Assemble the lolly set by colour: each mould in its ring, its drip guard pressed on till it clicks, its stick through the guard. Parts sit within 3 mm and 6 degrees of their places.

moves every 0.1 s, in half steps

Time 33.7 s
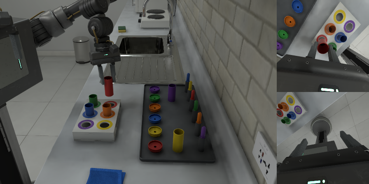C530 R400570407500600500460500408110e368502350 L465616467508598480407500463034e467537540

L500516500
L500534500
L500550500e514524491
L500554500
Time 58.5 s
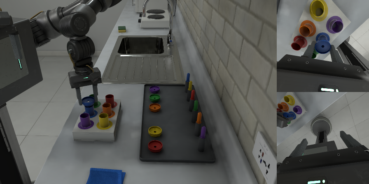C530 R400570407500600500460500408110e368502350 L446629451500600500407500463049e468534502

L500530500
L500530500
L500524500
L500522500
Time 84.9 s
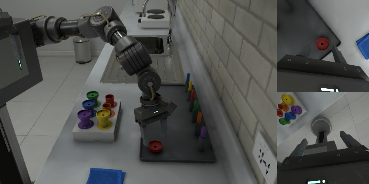C530 R400571407500600500460500408110e368502350 L509643409511598483415500447065e467559472

L500508500
hold
hold
hold
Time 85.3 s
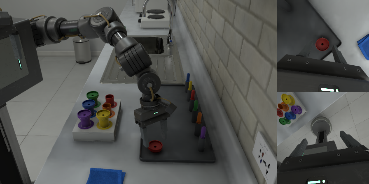C530 R400570407500600500460500408110e368502350 L509644409511598483415500447065e468559472

L500510500
L500522500
L500532502
L500532500500500500460
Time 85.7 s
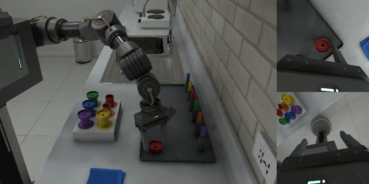C530 R400570407500600500460500408110e368502350 L509648410511598483415500447065e468562472

L500522500
L500512500
hold
hold
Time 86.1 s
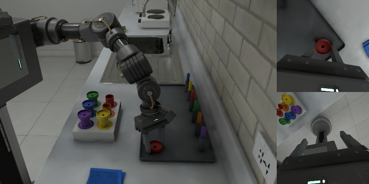C530 R400570407500600500460500408110e368502350 L509650409511598483415500447049e468564472

hold
hold
hold
hold
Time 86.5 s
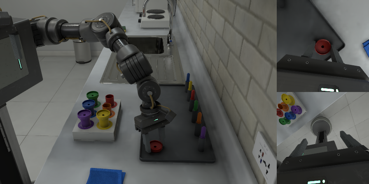C530 R400570407500600500460500408110e368502350 L509650409511598483415500447049e468564472

L498490502e499484504
L494478507
L480464526
L461456551
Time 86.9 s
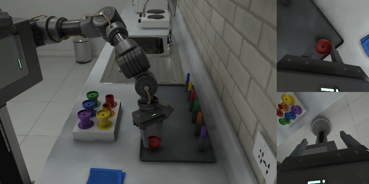C530 R400571407500600500460500408110e368502350 L506646413512598483415501447049e469560475

L441452576
L430452592500500502500e521442615
L424454599e513446615
L424456599e504452609
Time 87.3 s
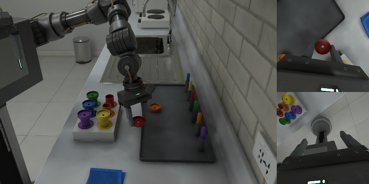C530 R400571407500600500460500408110e369502350 L493636431512598482415500447049e473548497

L422458598e498458606
L422458600e492462605
L422460600e485464599
L424464600e480468594
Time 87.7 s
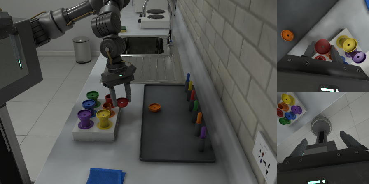C530 R400571407500600500460500408110e368502350 L477628451512598482415500447049e472540519

L430470592e480474586
L438480579e480482574
L453494560e487492552
L469508539e495504532
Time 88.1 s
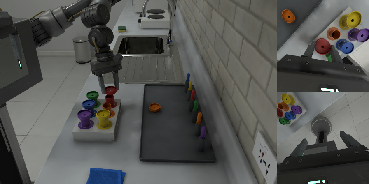C530 R400570407500600500460500408110e368502350 L466625465511598482415500447049e468537534

L486514519e499506512
L495514505
L500508500
hold
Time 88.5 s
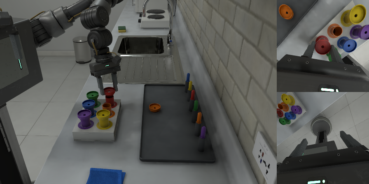C530 R400570407500600500460500408110e368502350 L465627467511598482415500447049e469538535

hold
hold
L500510500
L500520498
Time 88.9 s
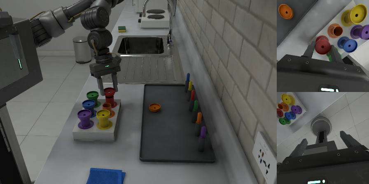C530 R400570407500600500460500408110e368502350 L465628467511598482415500447049e469538535

L500528498
L500530500
L500526500
L500522502
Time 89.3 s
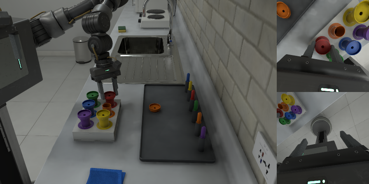C530 R399570407500600500460500408110e368502350 L465632467512598482415500447049e471541534

L500522500
hold
hold
L500512500
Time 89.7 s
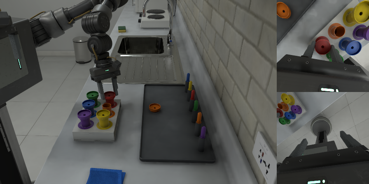C530 R399571407500600500460500408110e369502350 L465632467512598482415501447049e471542534

L500502502502500502510
L500500502
hold
hold
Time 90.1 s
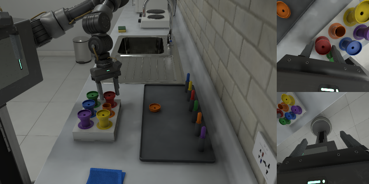C530 R400571407500600500460500408110e368502350 L465632467511598482415500447059e471542534

hold
hold
hold
L500486500
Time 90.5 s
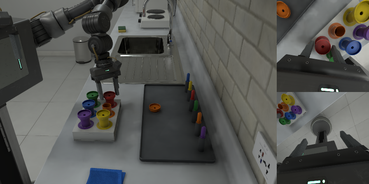C530 R400570407500600500460500408110e368502350 L465632467511598483415500447059e471541534

L502470500
L506462499
L516468501500500500506
L546484504504500503500e494492509
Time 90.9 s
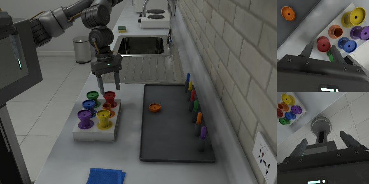C530 R399570407500600500460500408110e368502350 L467625467511598483415500447059e469538536

L580500507507500506500
L606516510512500509500
L614526512516500510500
L618530512518500510500
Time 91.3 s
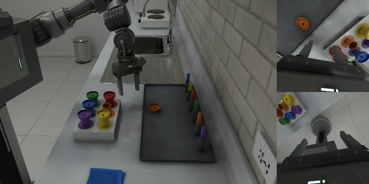C530 R400570407500600500460500408110e368502350 L488628469504600491415499447065e470541533

L616534512518500510500e520518424
L608542510515500507500e520526426
L596550510e519536439
L566554508e516538462
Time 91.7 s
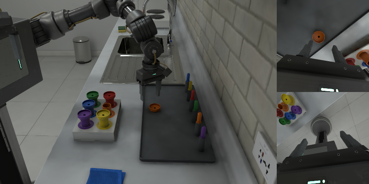C530 R400571407500600500460500408110e368502350 L507636471499600499415499447065e474546520

L538550506
L514534503
L502520498
hold
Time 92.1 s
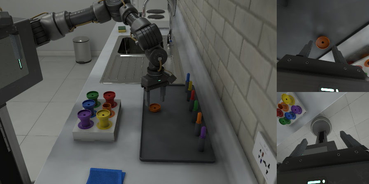C530 R400570407500600500460500408110e369502350 L512643471500600499415500447065e476551517

hold
hold
hold
L500512502
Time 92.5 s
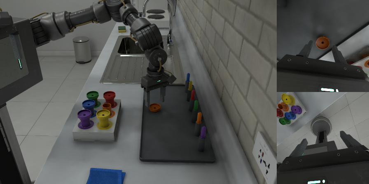C530 R400570407500600500460500408110e369502350 L512643471500600499415500447065e476551517

L500524502
L500532500
L500530500500500500460e508532500
L500524500e506526499
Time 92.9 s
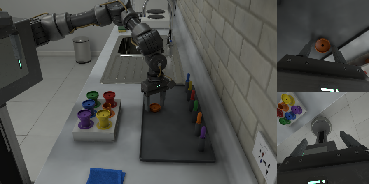C530 R400571407500600500460500408110e369502350 L512650471500600500415500447065e477556517

L500514502e504516501
Le502508500
L498500500
hold
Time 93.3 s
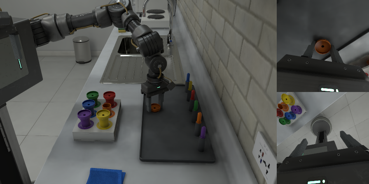C530 R400570407500600500460500408110e368502350 L512651471500600500415500447049e478558517

hold
hold
hold
hold
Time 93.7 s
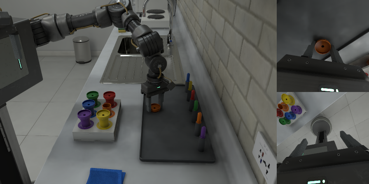C530 R400570407500600500460500408110e368502350 L512651471500600500415500447049e478558517

L498488500
L495476497
L472460488
L446452476
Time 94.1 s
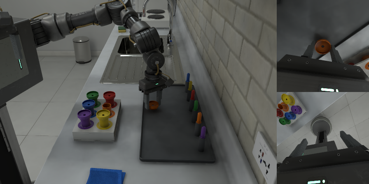C530 R400571407500600500460500408110e368502350 L508645470500600499415500447049e477555518

L421446465
L405444458e487456495
L397444454e486454487
L396446452e481442476
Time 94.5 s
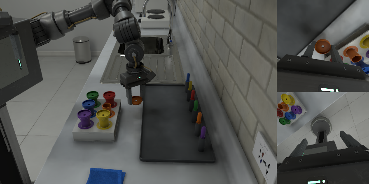C530 R400570407500600500460500408110e368502350 L490634461501600500415500447049e475547518

L395450454e478442467
L395454454e479452463
L407462458e485468466
L420474465e487476465
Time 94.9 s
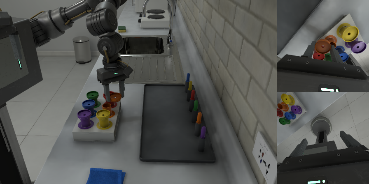C530 R400570407500600500460500408110e369502350 L470625453501600500415501447049e471537512

L442492474
L464508484
L483514492
L495512497
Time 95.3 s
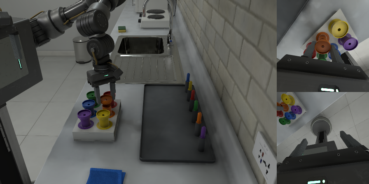C530 R400571407500600500460500408110e369502350 L463627450500600500415500447049e470536508

L500506500
hold
hold
hold
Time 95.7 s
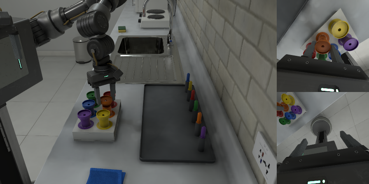C530 R400570407500600500460500408110e369502350 L463627450500600500415500447049e470537508

hold
L500510500
L502522500
L502530500
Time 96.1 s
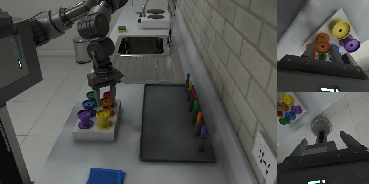C530 R400570407500600500460500408110e369502350 L464630450500600500415500447049e471538507

L500530500
L500526500
L498522500
L500522500
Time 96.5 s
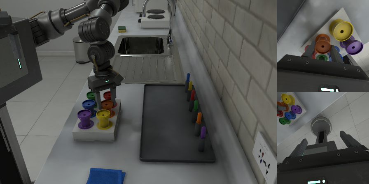C530 R399570407500600500460500408110e369502350 L464632450501600499415500447049e472541507

hold
L500522500502500502500
hold
hold
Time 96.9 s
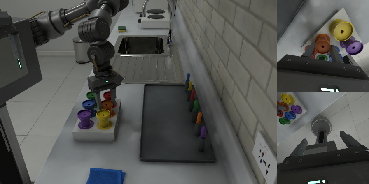C530 R399570407500600500460500408110e369502350 L464632450501600500415501447049e472541506

L500510500
L500502500502500502510
hold
hold
